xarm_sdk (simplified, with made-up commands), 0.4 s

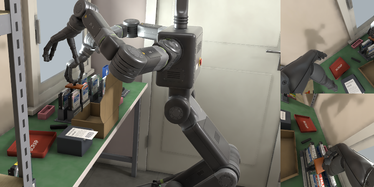R 509 69 945, 0 0 -100, 65 76 0, 19, tips 18 32 123, 23 62 125, 2 71 126, -13 60 122, -28 63 109. L 397 382 1137, 0 0 -100, -100 -7 0, 96, tips 15 12 123, 21 -106 124, 4 -106 125, -13 -107 122, -28 -104 102. Base. Camera -246 1502 1452, 26 -91 -33, -96 -29 5
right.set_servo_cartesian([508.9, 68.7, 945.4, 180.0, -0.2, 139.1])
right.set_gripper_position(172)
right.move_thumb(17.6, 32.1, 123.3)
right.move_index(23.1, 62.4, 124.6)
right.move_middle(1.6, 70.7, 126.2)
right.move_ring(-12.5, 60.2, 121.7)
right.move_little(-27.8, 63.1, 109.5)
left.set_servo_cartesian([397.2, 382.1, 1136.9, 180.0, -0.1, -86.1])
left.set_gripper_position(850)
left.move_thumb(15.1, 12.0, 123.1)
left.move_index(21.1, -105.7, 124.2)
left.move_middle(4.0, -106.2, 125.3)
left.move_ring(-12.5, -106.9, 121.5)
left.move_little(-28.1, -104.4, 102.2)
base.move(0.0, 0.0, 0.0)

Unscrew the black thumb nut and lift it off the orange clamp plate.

right.set_servo_cartesian([521.3, 65.7, 946.1, 179.9, 0.0, 138.6])
right.set_gripper_position(187)
right.move_thumb(17.7, 30.6, 123.5)
right.move_index(23.5, 63.9, 124.7)
right.move_middle(1.3, 72.2, 126.2)
right.move_ring(-12.4, 61.2, 121.8)
right.move_little(-27.8, 64.6, 109.5)
left.set_servo_cartesian([396.6, 381.3, 1137.7, 180.0, -0.1, -86.1])
base.move(0.1, 0.0, 0.0)
